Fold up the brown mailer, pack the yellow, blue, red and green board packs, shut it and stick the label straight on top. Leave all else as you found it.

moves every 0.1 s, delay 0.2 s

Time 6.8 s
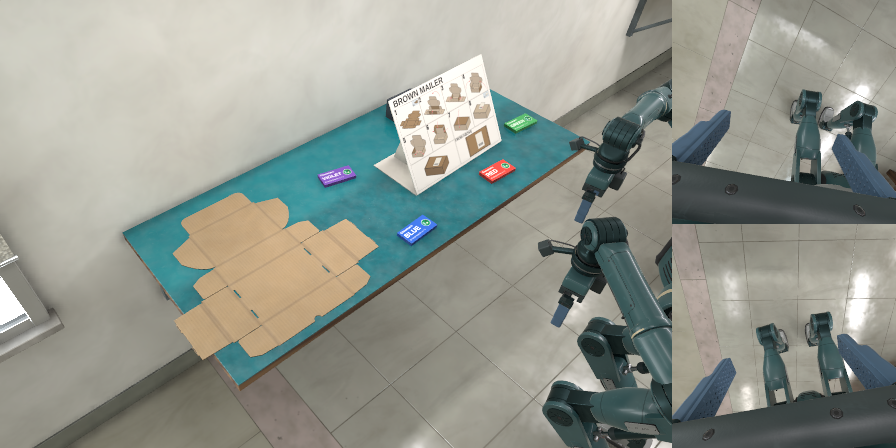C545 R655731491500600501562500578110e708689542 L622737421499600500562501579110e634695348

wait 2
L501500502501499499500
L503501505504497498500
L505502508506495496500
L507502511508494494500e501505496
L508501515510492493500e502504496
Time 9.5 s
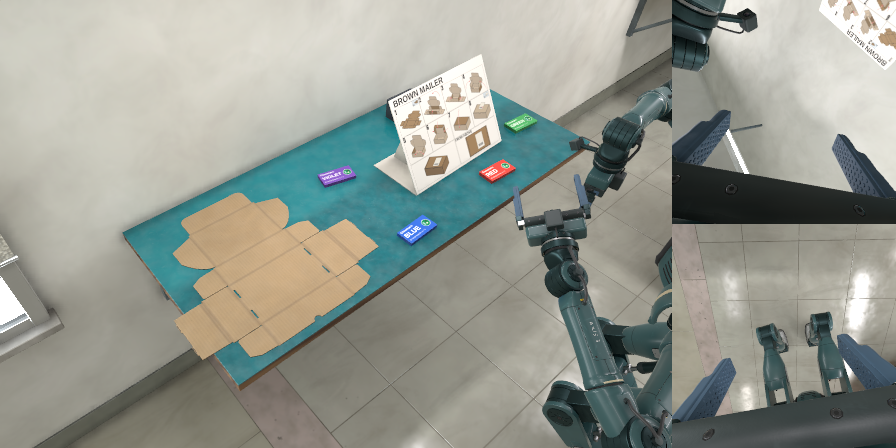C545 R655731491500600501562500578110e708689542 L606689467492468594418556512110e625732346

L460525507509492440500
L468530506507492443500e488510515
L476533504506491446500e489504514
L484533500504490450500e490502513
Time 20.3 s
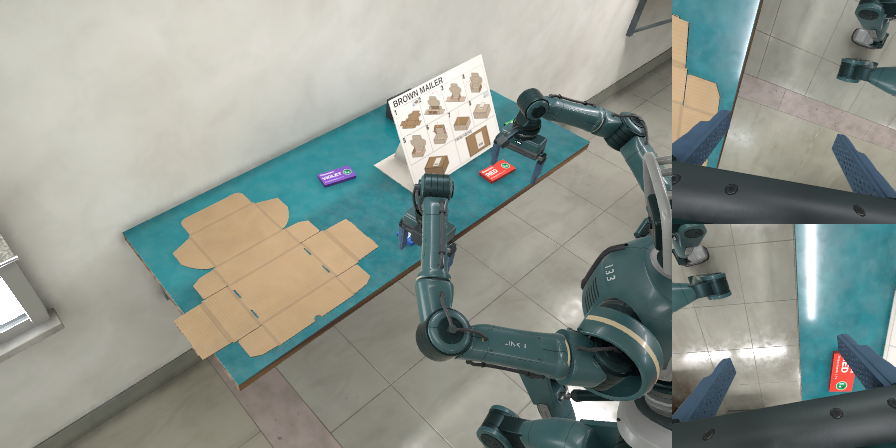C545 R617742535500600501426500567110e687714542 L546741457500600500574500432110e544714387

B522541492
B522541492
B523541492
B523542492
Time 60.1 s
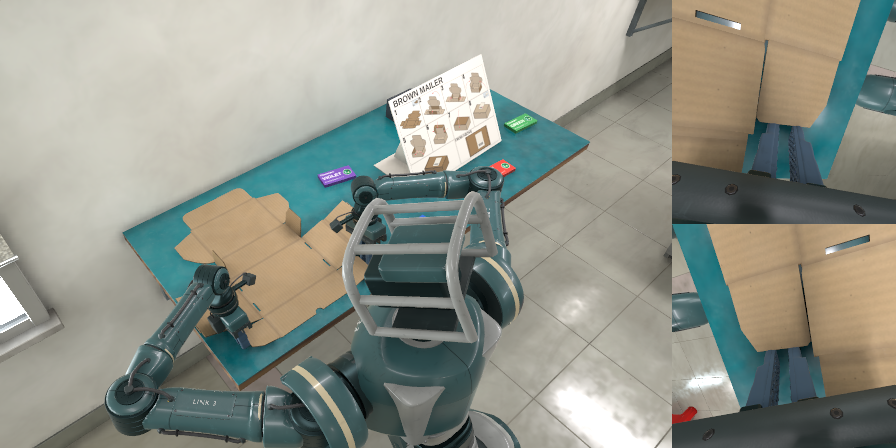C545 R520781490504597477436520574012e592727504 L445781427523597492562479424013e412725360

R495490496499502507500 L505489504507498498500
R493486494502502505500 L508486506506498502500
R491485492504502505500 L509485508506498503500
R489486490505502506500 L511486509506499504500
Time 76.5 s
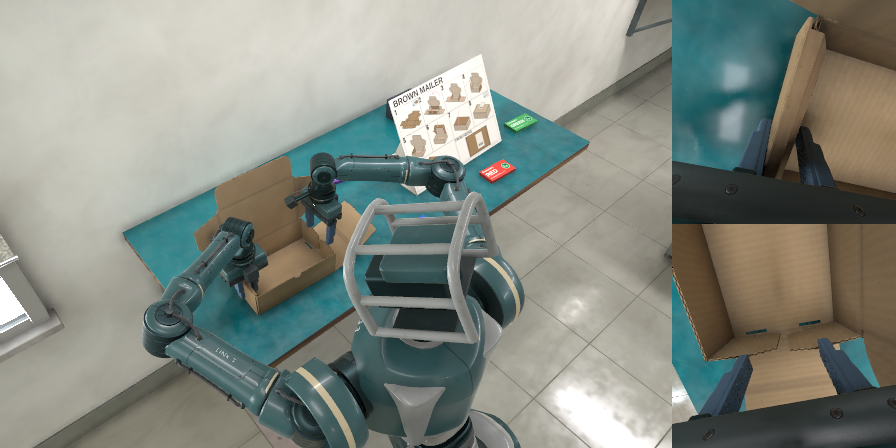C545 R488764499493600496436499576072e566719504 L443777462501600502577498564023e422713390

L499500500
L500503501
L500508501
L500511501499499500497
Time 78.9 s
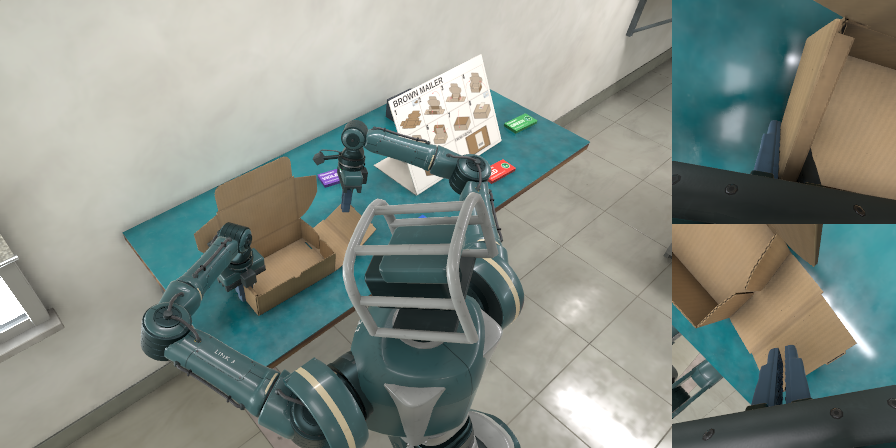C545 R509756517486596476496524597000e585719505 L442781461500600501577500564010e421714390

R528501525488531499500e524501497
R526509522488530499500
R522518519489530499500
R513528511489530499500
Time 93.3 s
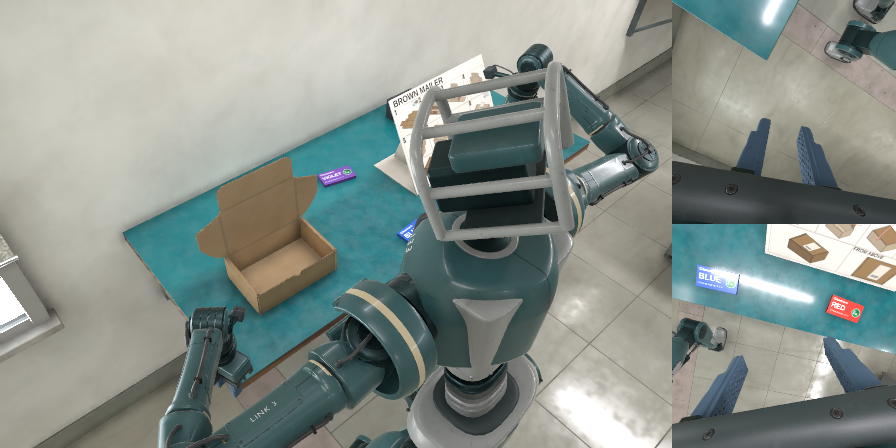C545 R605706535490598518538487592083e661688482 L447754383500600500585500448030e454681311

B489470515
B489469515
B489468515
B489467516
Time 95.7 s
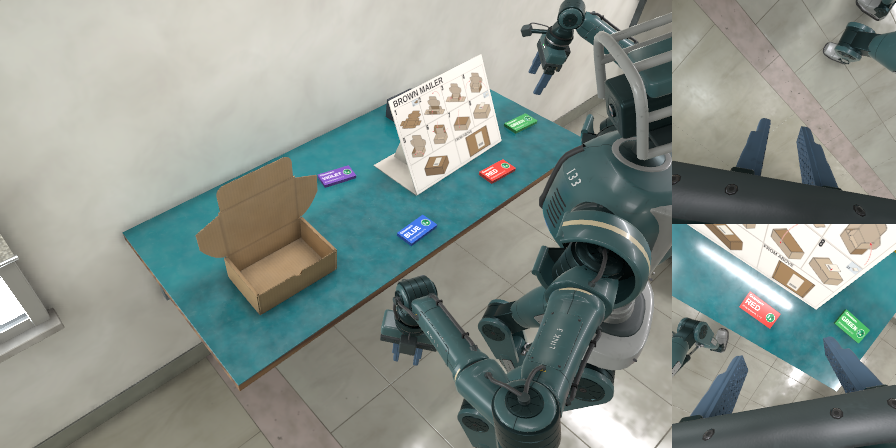C545 R641706594485598514507487599083e711688561 L538754400500600500597500477030e567681334

B485457521
R500500500 B485457521
B486457520
B486458520
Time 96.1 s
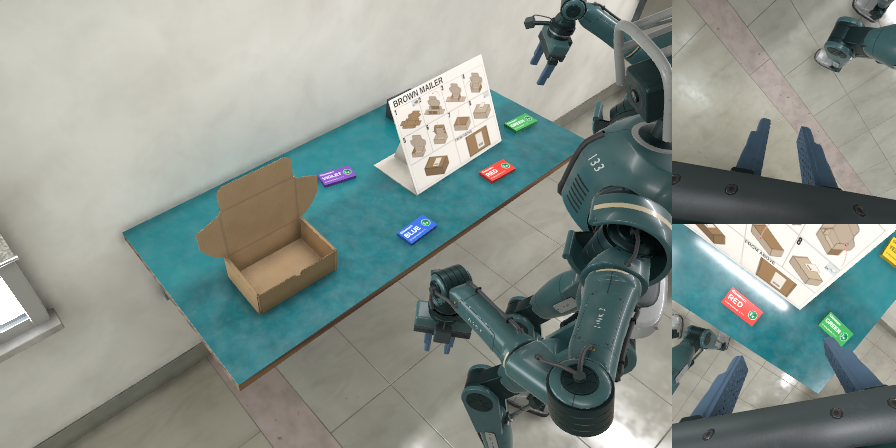C545 R646706608484598513500487599083e719688582 L557754407500600500599500484030e593681344

B486459520
B486460520
B486460520
B487460519
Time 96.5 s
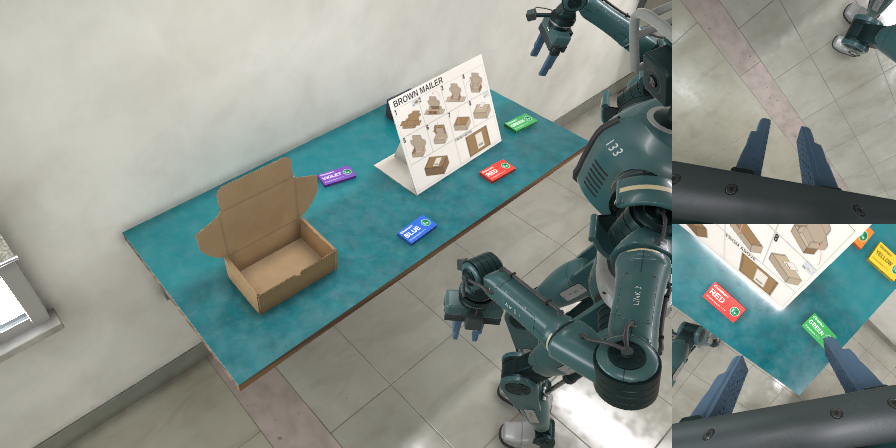C545 R650706620483598512494487599083e724688598 L572754415500600500599500490030e612681354

B487461519
B487462518
B487463518
B487463518
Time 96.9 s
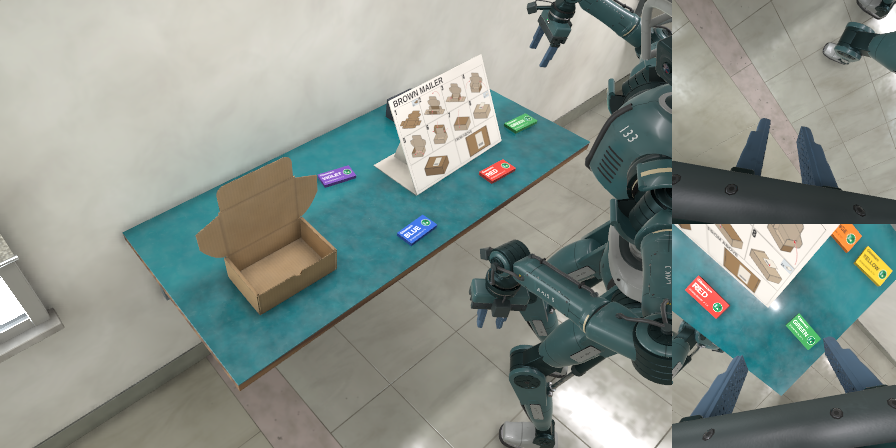C545 R653706632483598511489487599083e728688614 L587754423500600500600500495030e630681364

B488464518
B488466517
B489467516
B489468515
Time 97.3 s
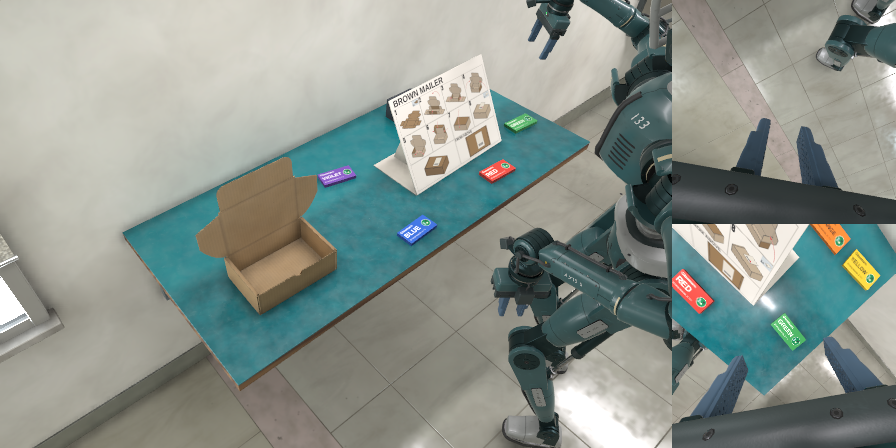C545 R655706642482598510484487598083e730688626 L598754430500600500600500500030e642681372

B489469515
B489470515
B490471514
B491472513
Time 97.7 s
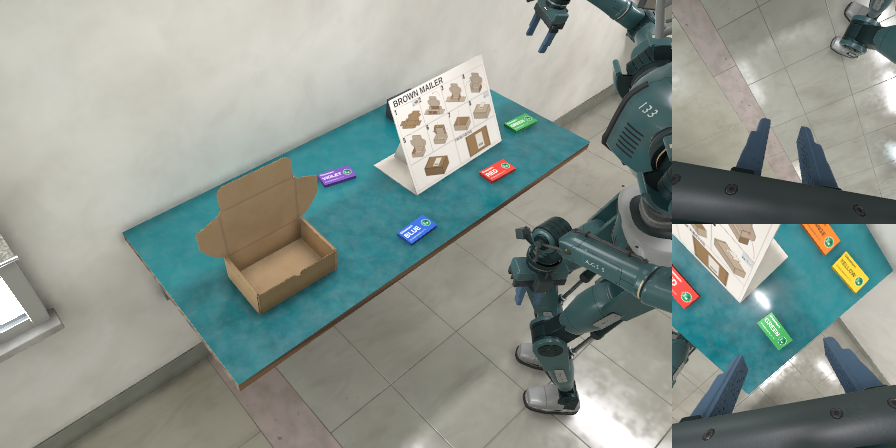C545 R657706653482598509479487597083e733688642 L611754438500600500600500505030e659681383

B491474513
B491476512
B492477511
B493478510
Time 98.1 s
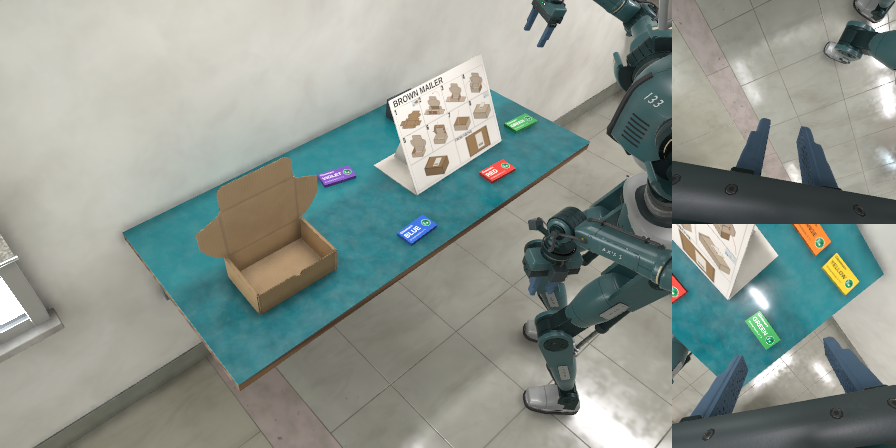C545 R657706661481598509476487596083e734688653 L620754445500600500600500509030e670681392

B493479510
B493481509
B494483509
B494485508
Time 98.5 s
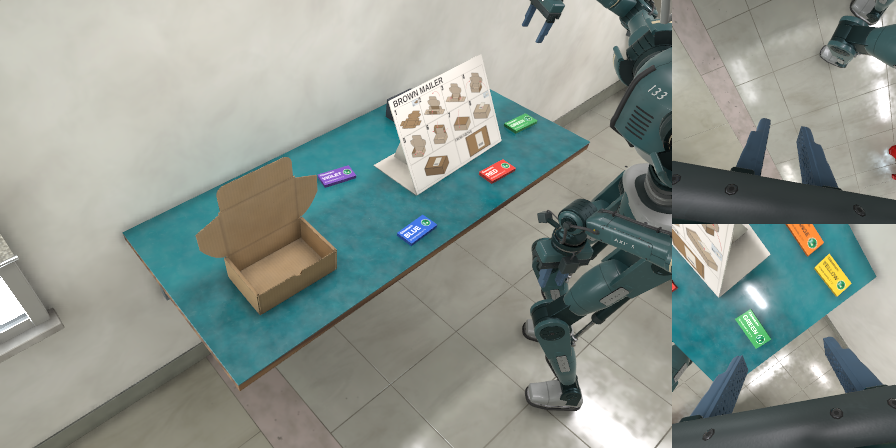C545 R658706667481598508473487595083e734688660 L626754450500600500599500512030e676681397

B495486507
B496487506
B496489505
B497491504
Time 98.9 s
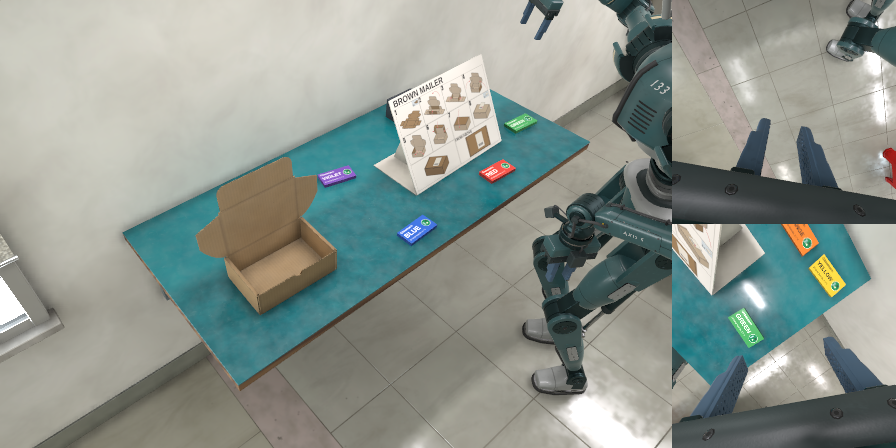C545 R658706673481598508471487595083e734688668 L632754455500600500599500514030e684681404

B497493504
B498494503
B498496502
hold
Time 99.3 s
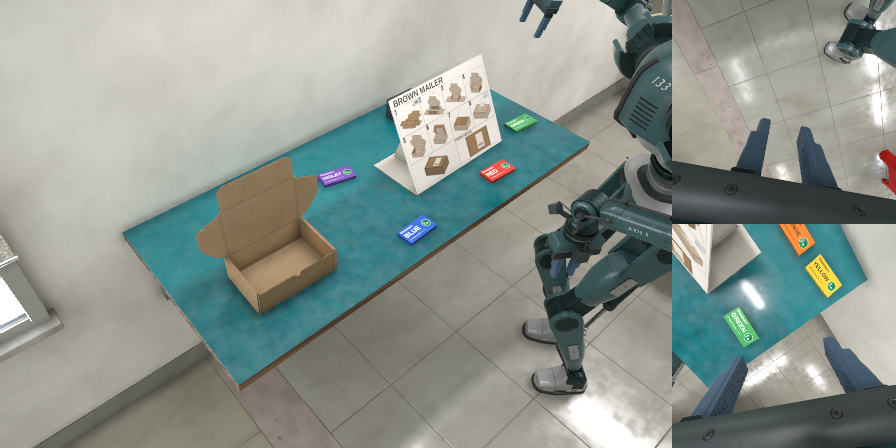C545 R658706675481598507470487594083e735688671 L634754457500600500599500515030e687681407

hold
hold
hold
hold
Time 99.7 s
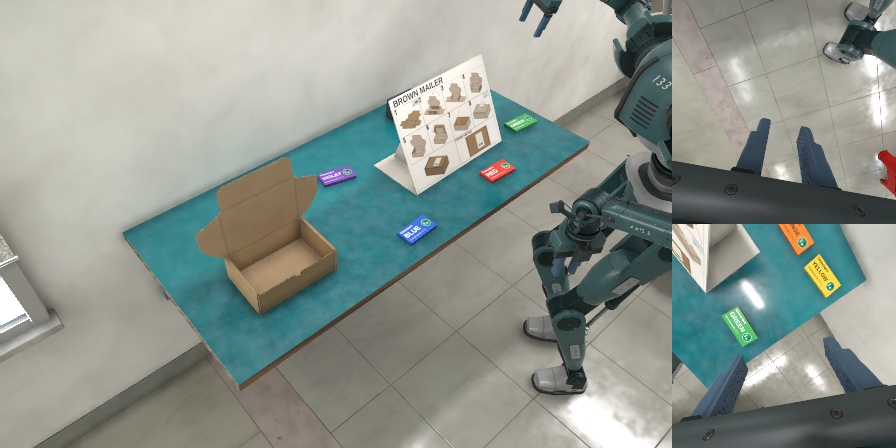C545 R658706676481598507469487594083e735688671 L635754457500600500599500516030e687681407

R490515511500496499500
R479531521500493497500
R473539527500491496500
R473538527501491497500
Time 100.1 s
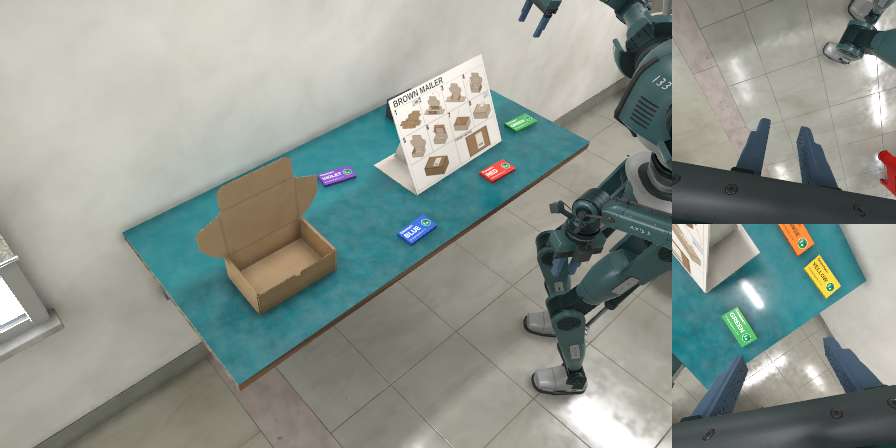C545 R655710678482598507466487593083e733686672 L635754457500600500599500516030e687681407

R474538526501491497500
R474538526501491497500
R473538527501490497500
R473538527501490497500
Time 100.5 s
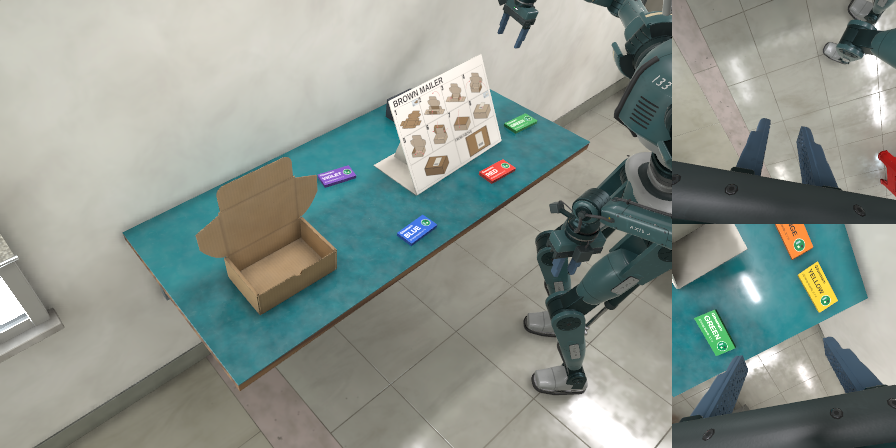C545 R644726689487599505454489588083e723681674 L635754457500600500599500516030e687681407

R475539526501491497500
R477541524501491497500
R480544522501491497500e457498495
R482547520501491497500e455503493
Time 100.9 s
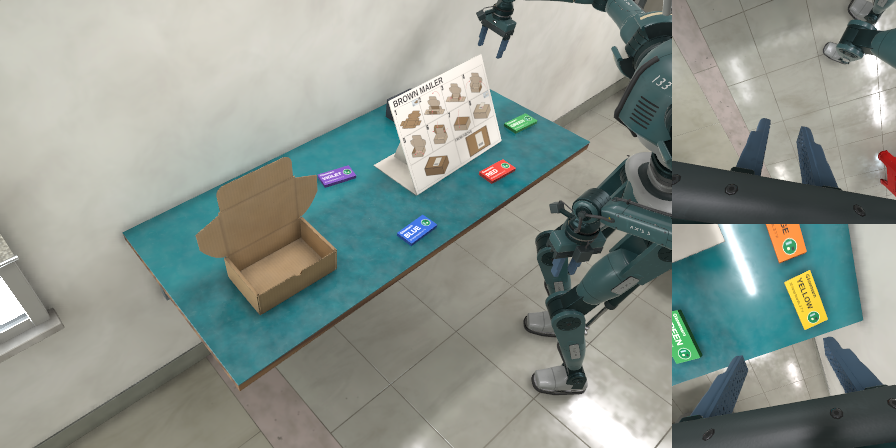C545 R634742700491600504442491581083e707678675 L635754457500600500599500516030e687681407

R484548519501491497500e454511489
R487546516501491497500e458518486
R492529510501494499500
hold
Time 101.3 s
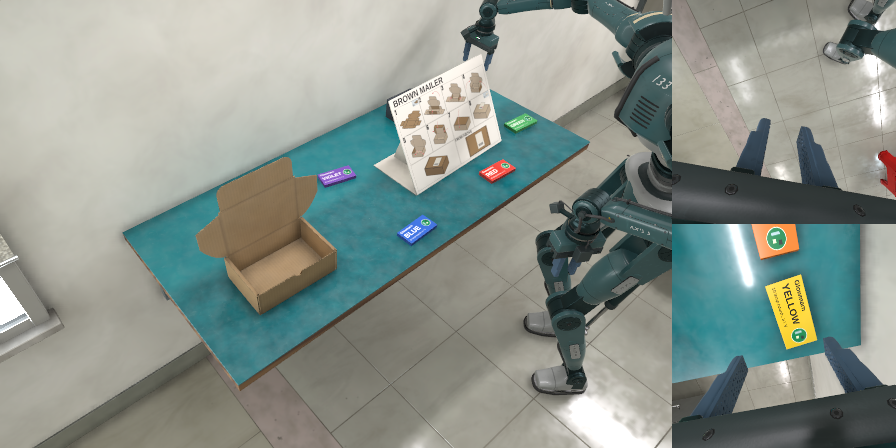C545 R627761709496600504432494573083e688682671 L635754457500600500599500516030e687681407

R499501501
R500500500
R498504500
R492522500
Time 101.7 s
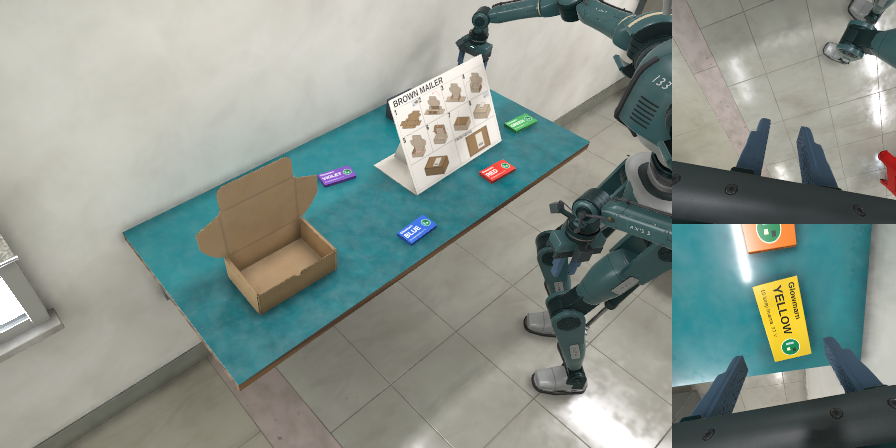C545 R625766710496600504429494570083e686684670 L635754457500600500599500516030e687681407

R487540499499500499500
R489541498
R496529498
R500513500
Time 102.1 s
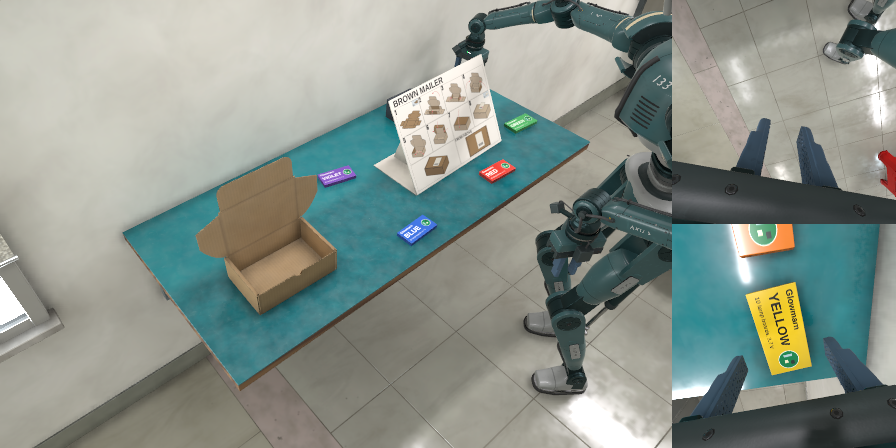C545 R622777710497600503429495571083e675694663 L635754457500600500599500516030e687681407

hold
R499500500
R500500500501499500467
hold
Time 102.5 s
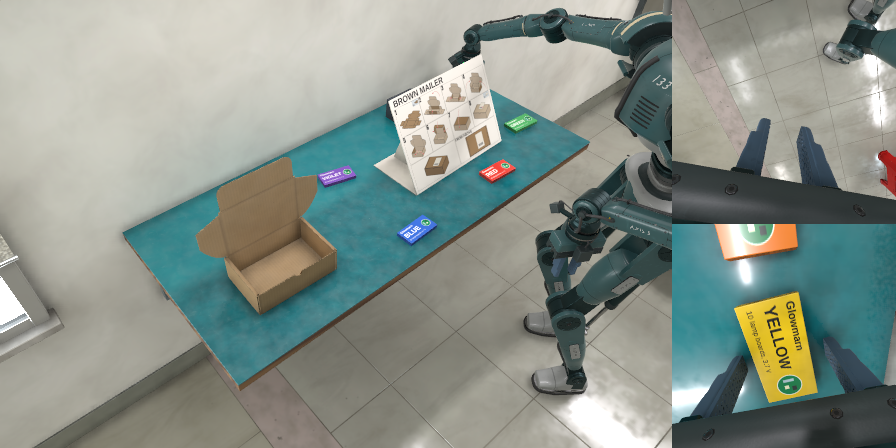C545 R621782710497600504429495571083e674697661 L635754457500600500599500516030e687681407

R500500500500500500500
hold
hold
hold
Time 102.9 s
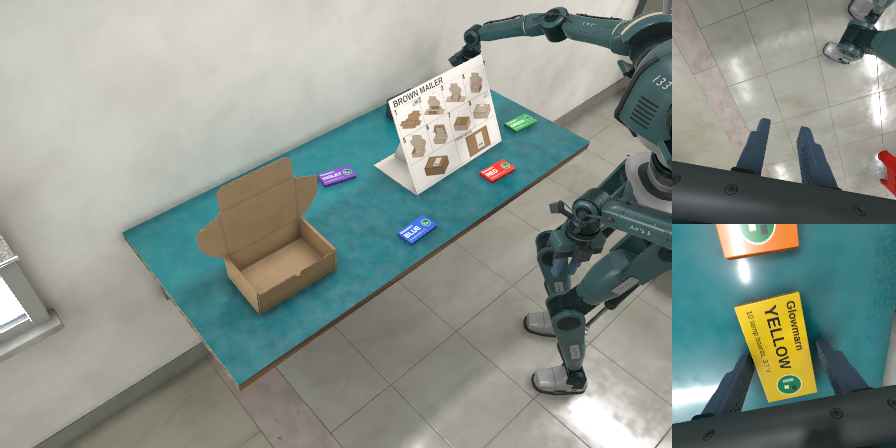C545 R621782710497600504429495570059e674697662 L635754457500600500599500516030e687681407

hold
R500500500500500500491
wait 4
R502479498
R506460494
R515451488e543455526
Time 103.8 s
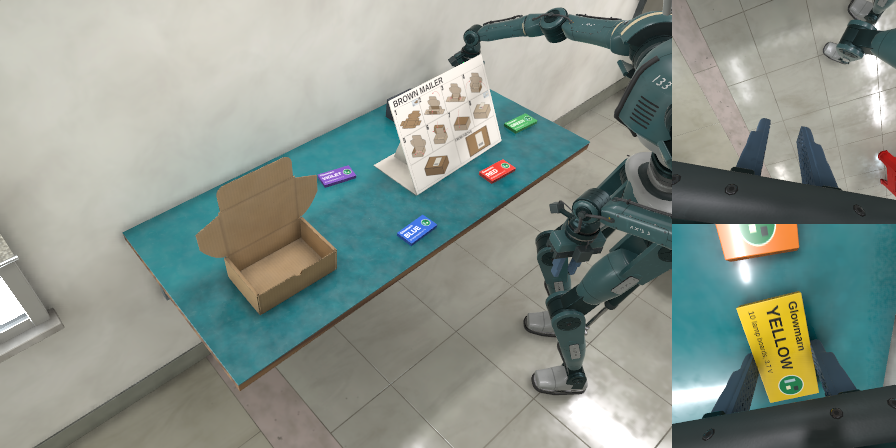C545 R621782710497600504429495570055e674697662 L635754457500600500599500516030e687681407

R523457479
R528464473
R530469469
R532476465
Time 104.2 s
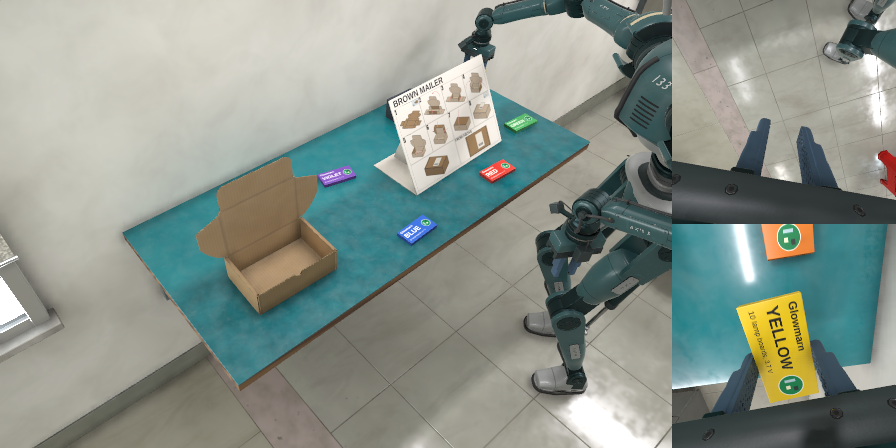C545 R630762702496600504429494570055e696679673 L635754457500600500599500516030e687681407

R533483461
R533491458
R532496456
R532499456
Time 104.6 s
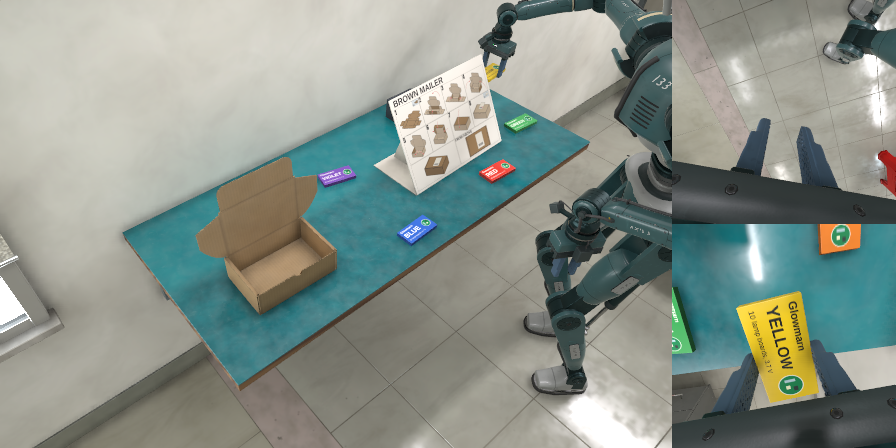C545 R643754686496600504429494570055e717680675 L635754457500600500599500516030e687681407

R532500456499501499500
R532500455e529511493
R531500454499501499500
R525500453
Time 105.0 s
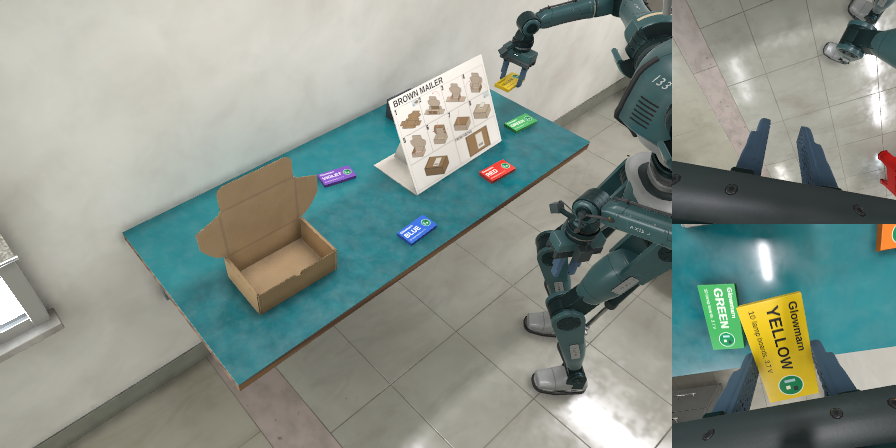C545 R656754667497600504429495571055e731684673 L635754457500600500599500516030e687681407

R520501451498500498500
R507500449
R495500448499501499500
R483500450499501499500
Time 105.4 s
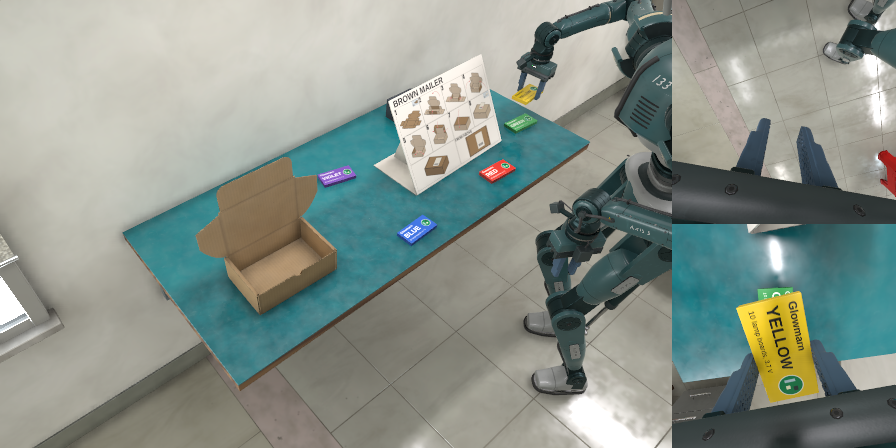C545 R664754650498600502430497571055e736685671 L635754457500600500599500516030e687681407

R476500452
R472500453
R471500453498501500500e430486494
R472500454e432486487
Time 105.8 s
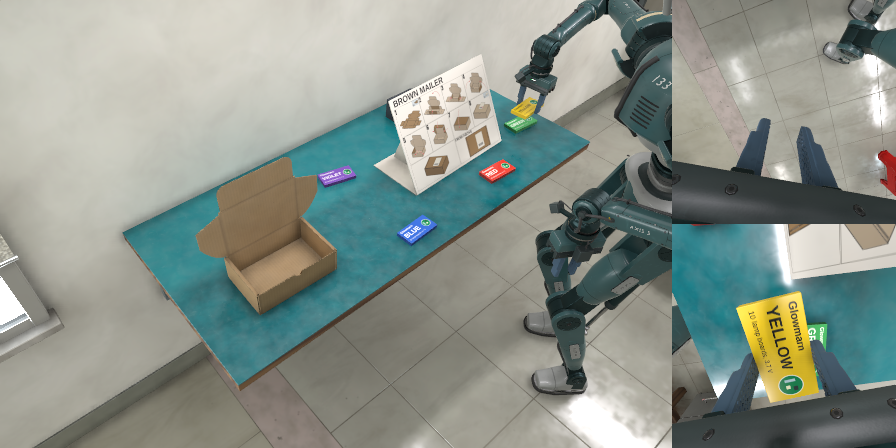C545 R655754627499600502430498572055e709679675 L635754457500600500599500516030e687681407

R473500456499501500500e436488482
R483500470
R493499488499500500500
hold
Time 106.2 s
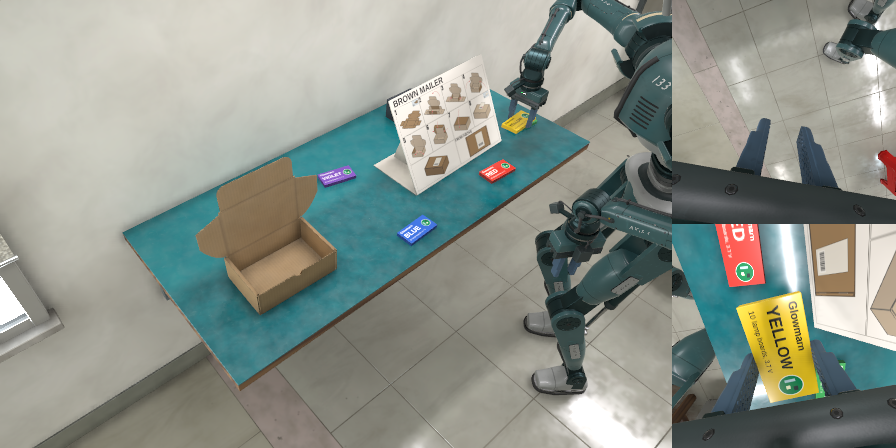C545 R645754609500600501431499573055e684675669 L635754457500600500599500516030e687681407

hold
hold
hold
R500500500
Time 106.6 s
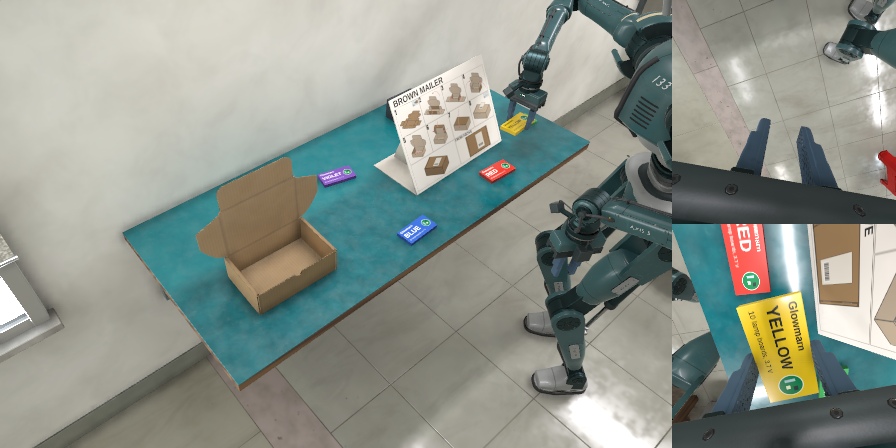C545 R645754609500600500431500573055e684675669 L635754457500600500599500516030e687681407

B501502499
B502504499
B504507498
B505509498
B507511497
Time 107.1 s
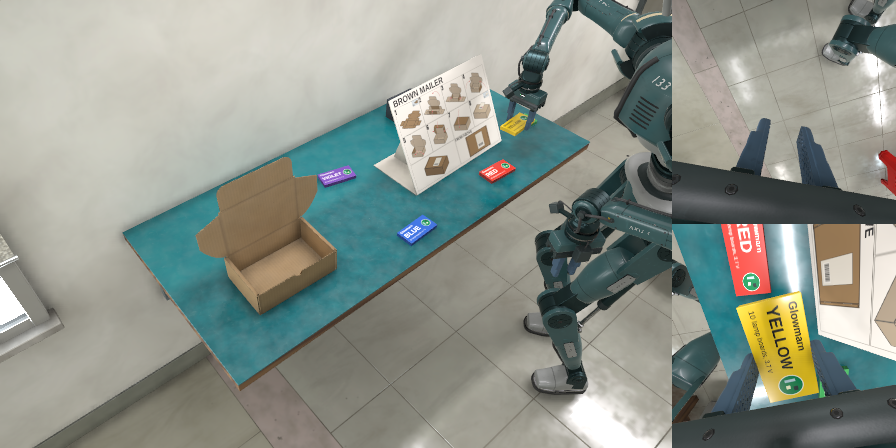C545 R644754608500600500431500573055e683675667 L634754457500600500599500515030e686681406

B508513496
B509515495
B510518494
B512520494
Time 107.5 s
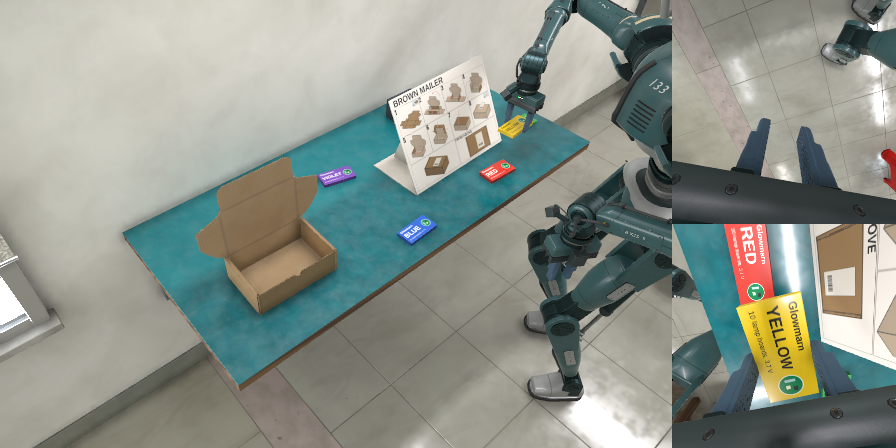C545 R641754605500600500432500573055e681675663 L630754453500600500599500514030e681681401

B513522493
B514523493
B515525492
B517527492
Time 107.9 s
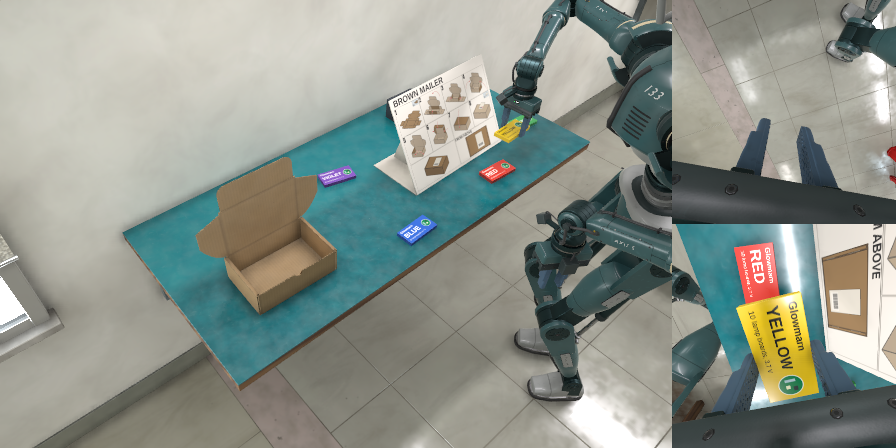C545 R637754598500600500433500575055e677675655 L622754447500600500599500512030e672681394

B518529491
B519531491
B519532490
B520533490
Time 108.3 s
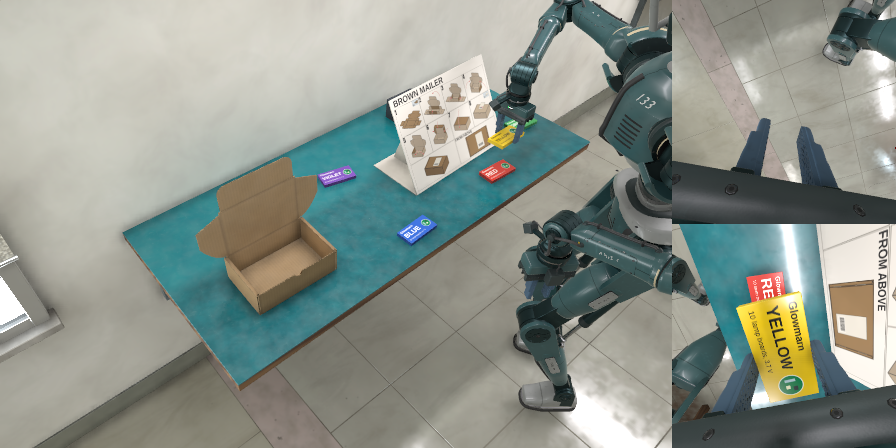C545 R630754590500600500435500576055e671675645 L611754439500600500599500510030e659681384

B521535489
B522536489
B522538489
B523538489
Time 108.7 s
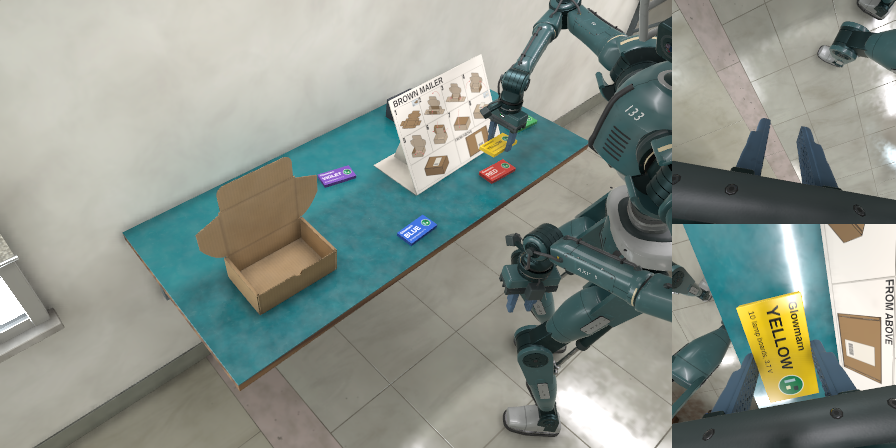C545 R621754579500600500438500578055e664675634 L598754429500600500600500507030e644681373

B524539488
B524540487
B524541487
B525541487
